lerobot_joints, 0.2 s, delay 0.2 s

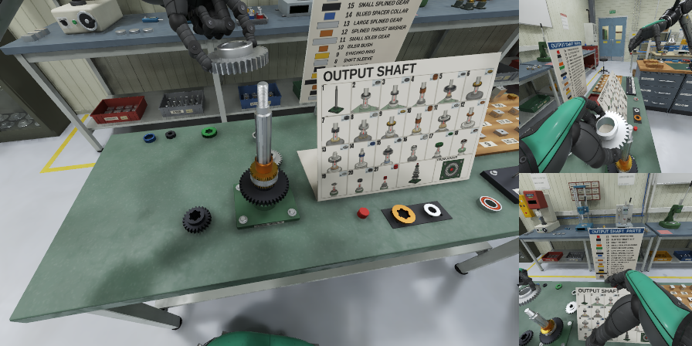R joints 125 69 -61 93 -71 86 -132, 502 -258 461, 0 61 -79, 100 0 0, 96, tips 15 -12 123, 21 106 124, 4 106 125, -13 107 122, -28 104 102. L joints 92 49 -46 95 118 -77 13, 507 93 336, -35 -52 -78, -70 70 -15, 43, tips 17 -8 125, 15 -88 125, 6 -45 63, -10 -43 56, -22 -42 51. Torso joints 155. Base. Camera 193 10 430, 66 9 -75, 11 -99 -3
{"right_j1.pos": 124.5, "right_j2.pos": 68.6, "right_j3.pos": -61.1, "right_j4.pos": 93.0, "right_j5.pos": -70.8, "right_j6.pos": 86.0, "right_j7.pos": -132.4, "right_grip.pos": 100, "right_thumb_x.pos": 15.0, "right_thumb_y.pos": -12.0, "right_thumb_z.pos": 123.1, "right_index_x.pos": 21.1, "right_index_y.pos": 105.6, "right_index_z.pos": 124.2, "right_middle_x.pos": 4.0, "right_middle_y.pos": 106.2, "right_middle_z.pos": 125.3, "right_ring_x.pos": -12.5, "right_ring_y.pos": 106.7, "right_ring_z.pos": 121.6, "right_little_x.pos": -28.1, "right_little_y.pos": 104.4, "right_little_z.pos": 102.2, "left_j1.pos": 92.1, "left_j2.pos": 49.1, "left_j3.pos": -46.2, "left_j4.pos": 94.7, "left_j5.pos": 117.5, "left_j6.pos": -77.1, "left_j7.pos": 13.2, "left_grip.pos": 45, "left_thumb_x.pos": 17.1, "left_thumb_y.pos": -8.3, "left_thumb_z.pos": 124.6, "left_index_x.pos": 15.4, "left_index_y.pos": -88.0, "left_index_z.pos": 125.5, "left_middle_x.pos": 6.4, "left_middle_y.pos": -45.4, "left_middle_z.pos": 62.8, "left_ring_x.pos": -9.8, "left_ring_y.pos": -43.5, "left_ring_z.pos": 55.5, "left_little_x.pos": -22.2, "left_little_y.pos": -42.3, "left_little_z.pos": 50.6, "t1.pos": 154.7, "forward.pos": 0.0, "left.pos": 0.0, "turn_left.pos": 0.0}

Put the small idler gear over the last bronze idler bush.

{"right_j1.pos": 124.6, "right_j2.pos": 68.7, "right_j3.pos": -61.0, "right_j4.pos": 93.1, "right_j5.pos": -70.7, "right_j6.pos": 86.0, "right_j7.pos": -132.4, "right_grip.pos": 100, "right_thumb_x.pos": 14.9, "right_thumb_y.pos": -11.9, "right_thumb_z.pos": 123.1, "right_index_x.pos": 21.1, "right_index_y.pos": 105.6, "right_index_z.pos": 124.2, "right_middle_x.pos": 3.9, "right_middle_y.pos": 106.2, "right_middle_z.pos": 125.3, "right_ring_x.pos": -12.6, "right_ring_y.pos": 106.7, "right_ring_z.pos": 121.6, "right_little_x.pos": -28.2, "right_little_y.pos": 104.3, "right_little_z.pos": 102.2, "left_j1.pos": 94.2, "left_j2.pos": 49.9, "left_j3.pos": -48.4, "left_j4.pos": 101.4, "left_j5.pos": 115.5, "left_j6.pos": -74.1, "left_j7.pos": 17.9, "left_grip.pos": 29, "left_thumb_x.pos": 21.4, "left_thumb_y.pos": -51.4, "left_thumb_z.pos": 113.5, "left_index_x.pos": 19.2, "left_index_y.pos": -45.0, "left_index_z.pos": 116.5, "left_middle_x.pos": 6.4, "left_middle_y.pos": -45.5, "left_middle_z.pos": 62.8, "left_ring_x.pos": -9.9, "left_ring_y.pos": -43.7, "left_ring_z.pos": 55.5, "left_little_x.pos": -21.7, "left_little_y.pos": -41.9, "left_little_z.pos": 51.0, "t1.pos": 154.7, "forward.pos": 0.0, "left.pos": 0.1, "turn_left.pos": 0.0}
